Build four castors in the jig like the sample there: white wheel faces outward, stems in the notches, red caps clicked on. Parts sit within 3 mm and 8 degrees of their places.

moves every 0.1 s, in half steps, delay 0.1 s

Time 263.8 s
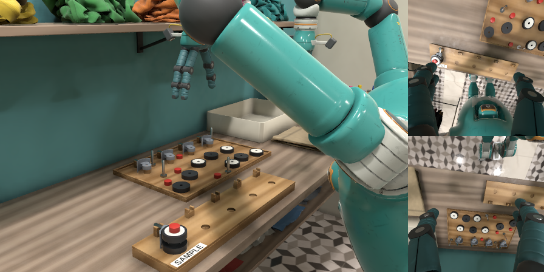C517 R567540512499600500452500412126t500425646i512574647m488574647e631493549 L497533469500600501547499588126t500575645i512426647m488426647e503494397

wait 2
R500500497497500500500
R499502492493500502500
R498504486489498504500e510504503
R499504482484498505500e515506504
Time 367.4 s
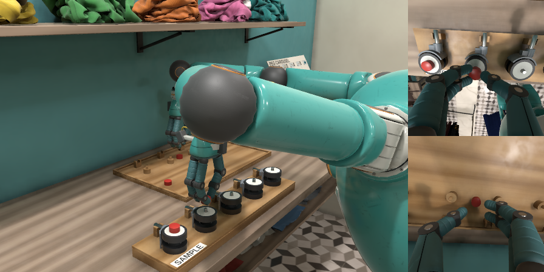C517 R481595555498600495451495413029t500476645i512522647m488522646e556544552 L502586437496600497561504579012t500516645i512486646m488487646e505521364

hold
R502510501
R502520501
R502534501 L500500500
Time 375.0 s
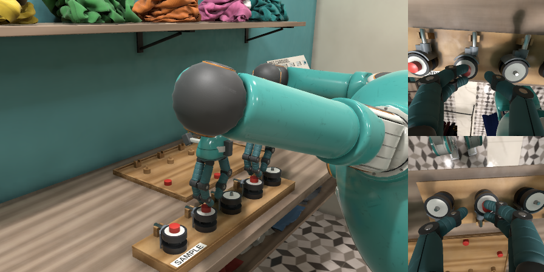C517 R536589481496600496437495422026t500477645i512521646m488521646e557543554 L505589441496600497561505579026t500523645i512480646m488480646e502521369

R499530502i500503502m500503502 L501530498i500497502m500497502
R500530503i500504503m500504503 L501530498
Ri500505503m500505503 L501532498i500496503m500496504
R500514503504500495500i500506504m500506504 L500518497i500495503m500495504
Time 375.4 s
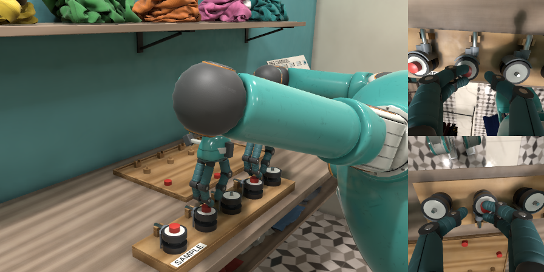C517 R536590481495600495437493423024t500477645i512519644m488519644e557544555 L505589441494600496561506579026t500523645i512480644m488480644e502521370

R494502501500500500500i500507504m500507504 L494502501500500500500t500501500i500493504m500493505
Ri500507504m500506504 Lm500493504
Rm500506503 Lt500501500i500495502m500494503
L498508499i500500499
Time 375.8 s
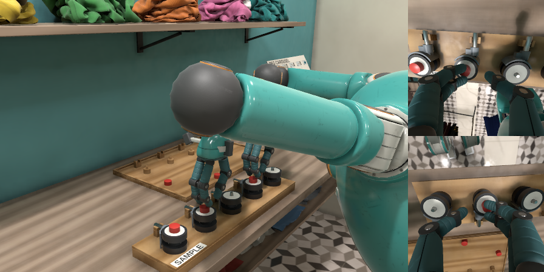C517 R535589481494600494437491423027t500477645i512522646m488522647e558544555 L504589442493600495560508579030t500524645i512475648m488478647e501521371

Li500501499m500495502
Rm500504501 Li500502499
R500504500504500495500 L497502498504500495500
R500496500506500492500 L498494496505500491500
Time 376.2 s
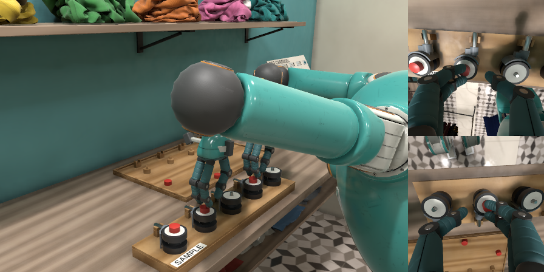C517 R536589481494600494437492423028t500477645i512522647m488523648e558544555 L505588442494600496560507579031t500524645i512475647m488477647e501521370

R491494488505500494500m500503500 L491492485
R481496475i500501500m500499499 L481496475m500500499
R483506477i500497498m500497498 L484506478501500498500m500503498
R490516487i500496498m500497499 L490516487
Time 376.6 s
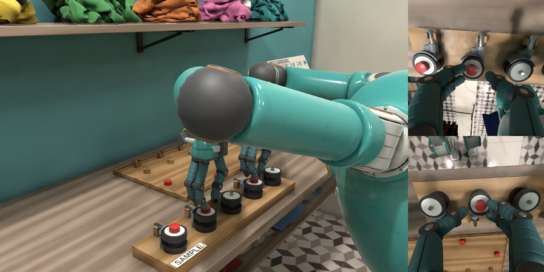C517 R533588478498600497437496423031t500477645i512526648m488525648e555542551 L502587438498600498561503580032t500524645i512476647m488473648e504521366

R495522496 L495524496m500502499
R498524499 L500524500
R501516498 L503516500
R501506498
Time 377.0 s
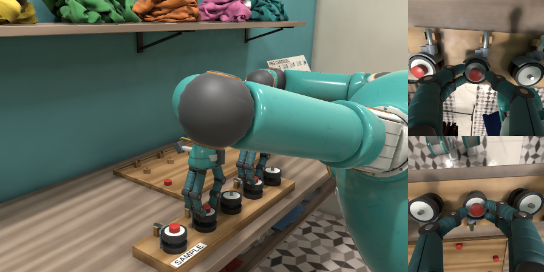C517 R532592477498600497437496423028t500477645i512522647m488523647e554545549 L501592437498600498561503580031t500524645i512476647m488476647e504523364

Lm500501500
R502506501501500498500 Li500501500
Lt500501501
Rt500501501i500498500m500498500 Lt500500501i500503500m500503500
Rt500504500i500495500m500495500 Lt500496501i500506500m500506500
Lt500495500
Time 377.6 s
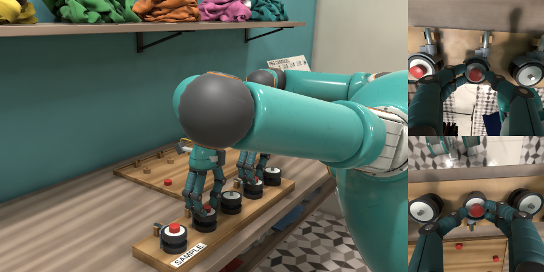C517 R532592477498600497437496423027t500478646i512522647m488522647e554545549 L501592437498600498561503579030t500524646i512477647m488477647e504523364

R500506500t500505500i500495500m500495500 Lt500494499i500501499m500501499
Rt500500499i500495500m500495500 Lt500497499i500504499m500503499
Rt500499500i500495500m500495500 Lt500493498i500508498m500507498
Rt500499500i500495500m500495500 Lt500488496i500512497m500512497
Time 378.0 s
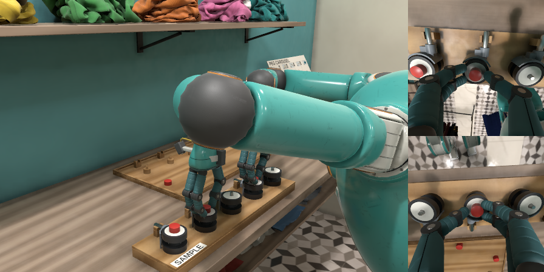C517 R532592477498600497437497423020t500479645i512516646m488516646e554545549 L501592437498600498561503579028t500522646i512477647m488477647e504523364

Ri500501500m500496500 Lt500486495i500514496m500513496
Rt500501500i500499500m500501500
Rt500507498i500497499m500497499
Rt500511496i500492497m500493497
Rt500513495i500490496m500491496
Rm500491497
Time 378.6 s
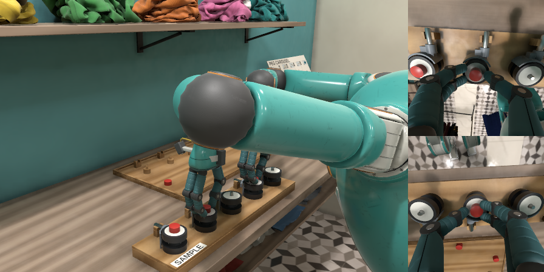C517 R532592477498600497437497423017t500479645i512514646m488514646e554545549 L501592437498600498561503579028t500522646i512477648m488477647e504523364

R500504500i500491497 L498502499
R500500500 L497500500
Rm500493498
L500498500
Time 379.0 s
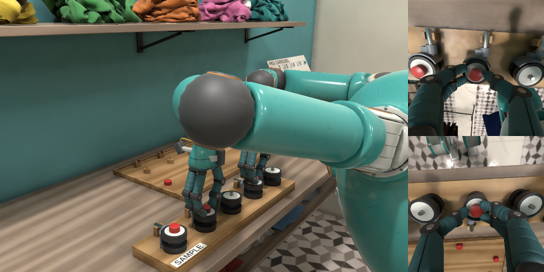C517 R532592477498600498437497423017t500479645i512513646m488513646e554545549 L501592437498600498561503580028t500522646i512477648m488477647e504523364

hold
L500500500
hold
R500496500 L500502500
R500490500 L500504500
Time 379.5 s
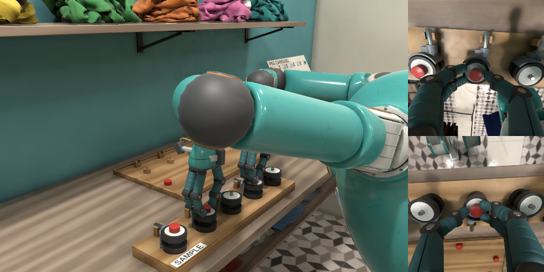C517 R532592477498600498437497423017t500479645i512513646m488513646e554545549 L501592437498600498561503579028t500522646i512477648m488477647e504523364

R497484500 L500506500
R499482502i500492497m500492497
R500486500
hold
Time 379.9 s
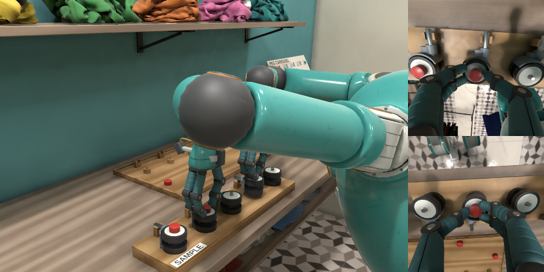C517 R532589477498600497437497423013t500482644i512512645m488512645e554543549 L501592437498600498561503579028t500522646i512477648m488477647e504523364

hold
R497504498504502498500
R496506495505502496500
R498508496504500498500
